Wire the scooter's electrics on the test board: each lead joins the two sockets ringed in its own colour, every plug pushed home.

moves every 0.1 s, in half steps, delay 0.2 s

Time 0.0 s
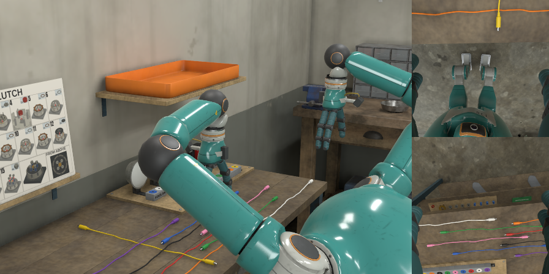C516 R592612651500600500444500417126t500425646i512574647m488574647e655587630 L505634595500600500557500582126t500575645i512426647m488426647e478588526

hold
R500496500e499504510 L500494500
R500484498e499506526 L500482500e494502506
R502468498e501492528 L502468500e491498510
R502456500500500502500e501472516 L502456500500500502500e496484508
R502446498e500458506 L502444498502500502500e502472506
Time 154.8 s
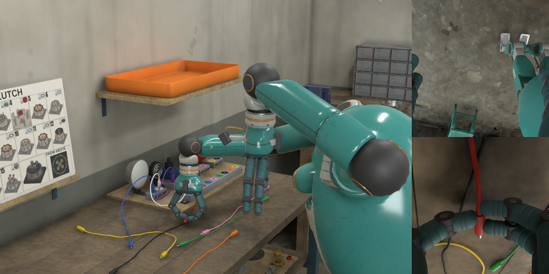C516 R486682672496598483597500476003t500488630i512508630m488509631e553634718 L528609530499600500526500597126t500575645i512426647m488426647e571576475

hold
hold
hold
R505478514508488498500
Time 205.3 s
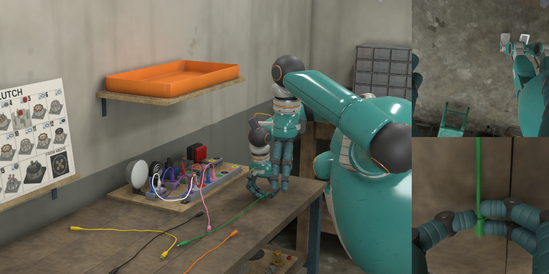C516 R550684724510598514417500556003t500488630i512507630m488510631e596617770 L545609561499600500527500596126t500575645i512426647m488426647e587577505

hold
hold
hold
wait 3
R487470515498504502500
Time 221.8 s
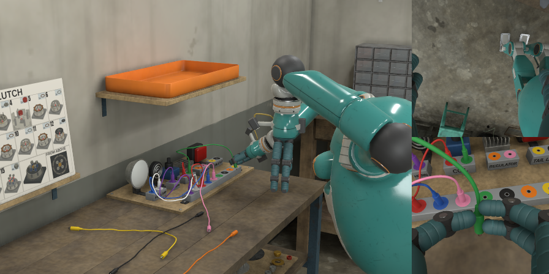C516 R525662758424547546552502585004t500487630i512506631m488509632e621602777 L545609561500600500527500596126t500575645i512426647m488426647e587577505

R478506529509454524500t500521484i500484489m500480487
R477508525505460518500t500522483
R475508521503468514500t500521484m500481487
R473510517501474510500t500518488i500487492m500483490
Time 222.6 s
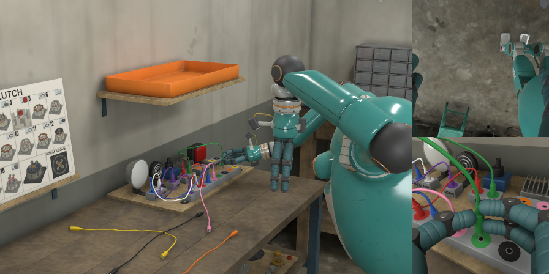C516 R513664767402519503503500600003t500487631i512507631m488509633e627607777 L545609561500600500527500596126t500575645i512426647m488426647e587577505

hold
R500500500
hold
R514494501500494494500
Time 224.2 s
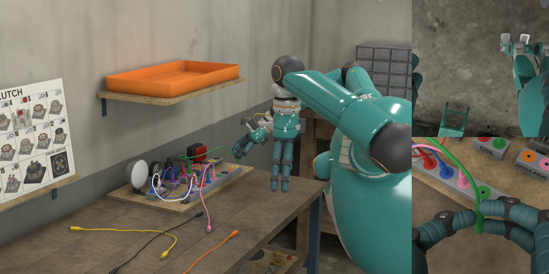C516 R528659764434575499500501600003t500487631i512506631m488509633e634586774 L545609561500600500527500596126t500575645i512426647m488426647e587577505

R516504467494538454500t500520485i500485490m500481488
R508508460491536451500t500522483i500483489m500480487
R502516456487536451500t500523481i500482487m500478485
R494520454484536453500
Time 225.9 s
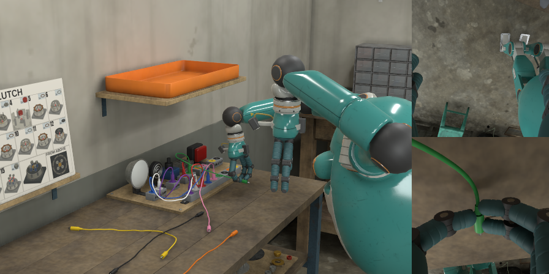C516 R532675739513599489561500579003t500487632i512506632m488509633e594611770 L545609561500600500527500596126t500575645i512426647m488426647e587577505

R500548500
R500542502
R500532500
R500520500
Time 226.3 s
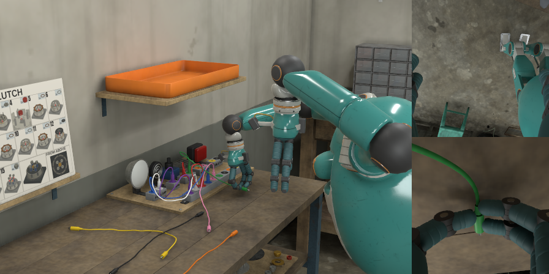C516 R532685739514598489561500579003t500487632i512506632m488509633e594616769 L545609561500600500527500596126t500575645i512426647m488426647e587577505

R500508500
Rt500519486i500486490m500482488
Rt500521484i500484489m500481487
Rt500523482i500483488m500479486
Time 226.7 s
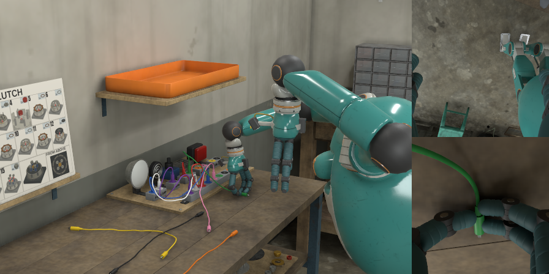C516 R532688739513599489561500579003t500487631i512506632m488509633e594617769 L545609561499600500527500596126t500575645i512426647m488426647e587577505

hold
Rt500514489i500492492m500489491
Rt500500496i500506498m500504497
Rt500491499i500515499m500512498
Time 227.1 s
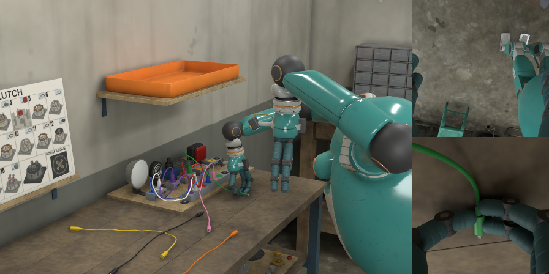C516 R532688739513599489561500579002t500488631i512506632m488509632e593617769 L545609561500600500527500596126t500575645i512426647m488426647e587577505

Rt500488501i500515500m500513499
Rt500490501
Rt500496499i500504500m500504500
Rt500500499
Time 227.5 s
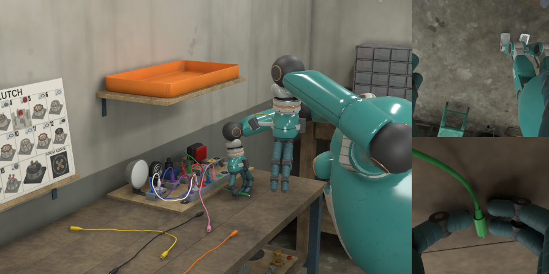C516 R532688739513599489561500579023t500479630i512519630m488520630e594617769 L545609561500600500527500596126t500575645i512426647m488426647e587577505

hold
hold
R500498500
R500492500
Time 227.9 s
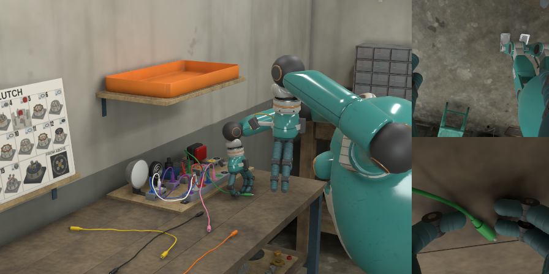C516 R532688739513599489561500579027t500477629i512522630m488522630e594617769 L545609561500600500527500596126t500575645i512426647m488426647e587577505

R500480500
R500464500
R500454500
R500450500
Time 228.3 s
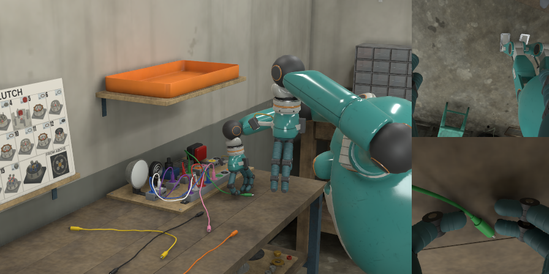C516 R532685739513599489562500579027t500478629i512522630m488522630e594615769 L545609561500600500527500596126t500575645i512426647m488426647e587577505

R500456500
R498474500
R500494500
hold
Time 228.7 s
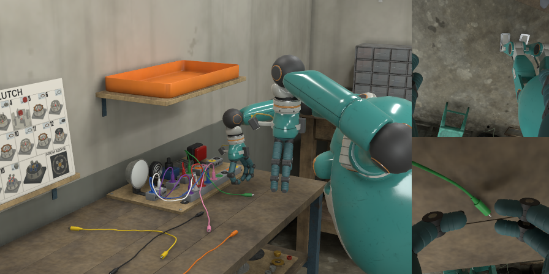C516 R532675739513599489561500579027t500478629i512522630m488522630e594611770 L545609561500600500527500596126t500575645i512426647m488426647e587577505

hold
R502500498500490500500
R504500496500478500500
R504500496500470500500
R504500496500468500500
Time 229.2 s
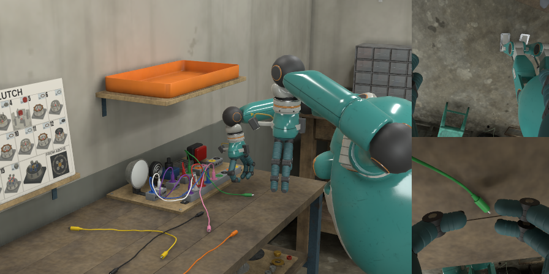C516 R532675739514599490557500582027t500478629i512522630m488522630e594611770 L545609561500600500527500596126t500575645i512426647m488426647e587577505

R504500496500468498500e492492498
R504500494500468498500
R504500494498468500500
R506500496498470500500
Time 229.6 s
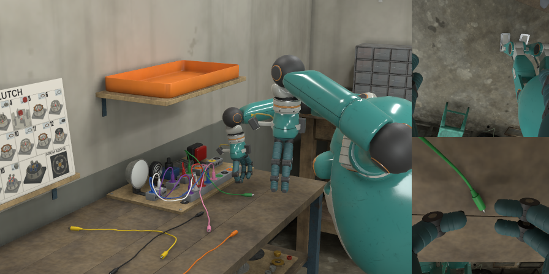C516 R533675738516599494536500593027t500478629i512522630m488522630e593610769 L545609561500600500527500596126t500575645i512426647m488426647e587577505

R506500498500472500500
R504500496500476500500
R504500494500482500500
R506500494500486500500
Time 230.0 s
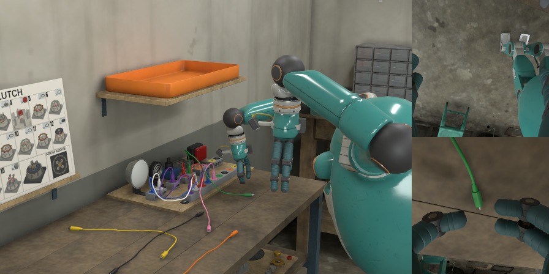C516 R534675737517599498514500599027t500478629i512522630m488522630e592610769 L545609561500600500527500596126t500575645i512426647m488426647e587577505

hold
R502500500
hold
hold
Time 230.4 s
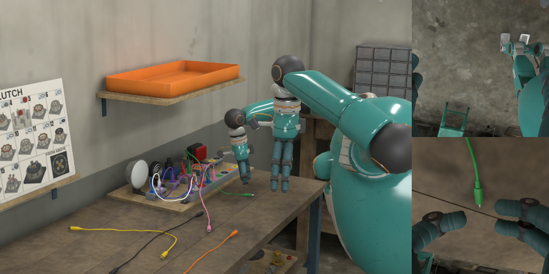C516 R535675736517599499505500600027t500478629i512522630m488522630e593610769 L545609561500600500527500596126t500575645i512426647m488426647e587577505

R500522498
R498542498500498500500
R496546500
R496540500
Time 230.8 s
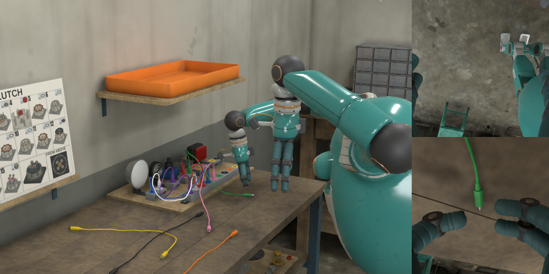C516 R535680736517599499505500600027t500478629i512522630m488522630e592612769 L545609561500600500527500596126t500575645i512426647m488426647e587577505

R498534498
R500528500
R500520502
R500514500
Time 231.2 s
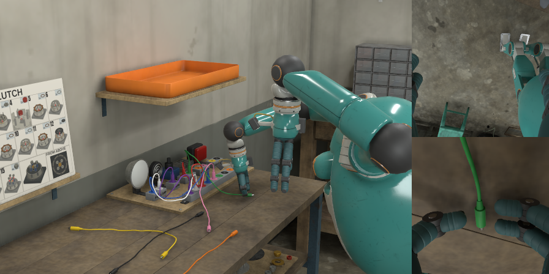C516 R535687736517599499505500600027t500478629i512522630m488522630e591616768 L545609561500600500527500596126t500575645i512426647m488426647e587577505

hold
Ri500500501
hold
hold
Rt500505500i500496501m500495500
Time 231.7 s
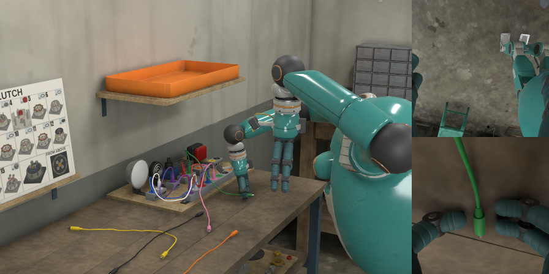C516 R535689736517599499505500600027t500478629i512521629m488522630e591617768 L545609561500600500527500596126t500575645i512426647m488426647e587577505

hold
Ri500496501
Rt500503500i500496501m500495500
Ri500496501m500495500
Rt500502500i500496501m500495500
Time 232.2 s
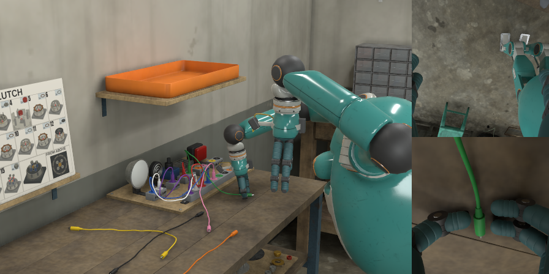C516 R535689736517599499505500600017t500483629i512517629m488517630e591617768 L545609561500600500527500596126t500575645i512426647m488426647e587577505

Rt500503500i500496501m500495500
Rt500503500i500496501m500495500
Rt500504500i500496501m500495500
Rt500499500i500496501m500501500
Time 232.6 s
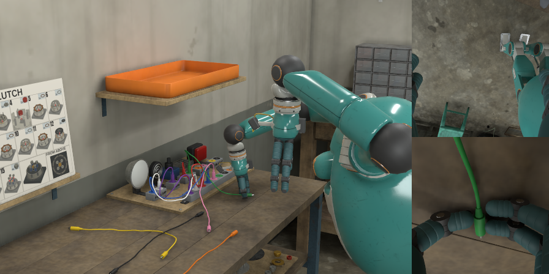C516 R535689736517599499505500600009t500486629i512512629m488511631e591617768 L545609561500600500527500596126t500575645i512426647m488426647e587577505

Ri500496501m500501500
Rt500501500i500501501m500499500
Rt500509495i500496497m500492496
Rt500517489i500490494m500486492
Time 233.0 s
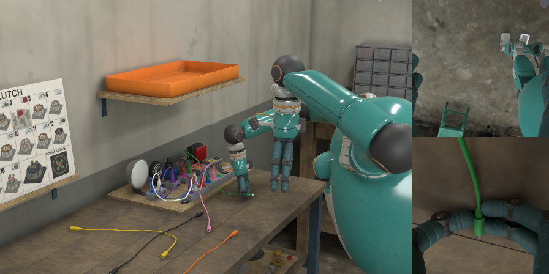C516 R535689736517599499505500600007t500485630i512509630m488511631e591617768 L545609561500600500527500596126t500575645i512426647m488426647e587577505

Rt500521485i500485491m500482489
hold
R500498500t500517488i500488493m500484490
R500494500t500514490i500490495m500486492
